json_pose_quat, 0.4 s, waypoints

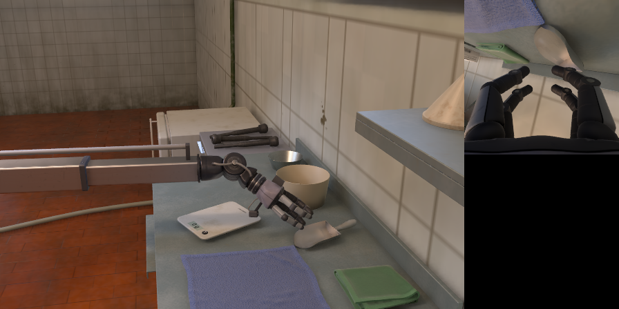R -156 -1216 86, -46 -73 -51, 89 -38 -26, 34, tips 19 -26 146, 18 24 146, -18 25 146, -18 -25 146. Camera -1335 -818 713, 93 -15 -33, -17 -99 -1
{"arm": {"position": [-0.156, -1.216, 0.086], "rotation": [0.170, 0.690, 0.528, -0.465], "gripper": 0.034, "thumb": [0.019, -0.026, 0.146], "index": [0.018, 0.024, 0.146], "middle": [-0.018, 0.025, 0.146], "ring": [-0.018, -0.025, 0.146]}}

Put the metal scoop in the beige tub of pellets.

{"arm": {"position": [-0.113, -1.240, 0.081], "rotation": [0.175, 0.532, 0.694, -0.452], "gripper": 0.040, "thumb": [0.019, -0.028, 0.147], "index": [0.018, 0.028, 0.147], "middle": [-0.018, 0.028, 0.146], "ring": [-0.018, -0.028, 0.146]}}
